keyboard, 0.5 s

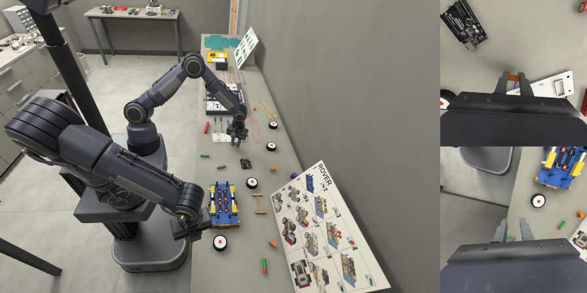R -58 663 247, 0 100 0, 93 0 37, 26. L 124 818 827, 0 100 0, -90 0 43, 24. Base. Camera 853, 3 71 70, 100 -4 0

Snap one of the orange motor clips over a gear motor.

L> a20 r62 s57 q5 x24
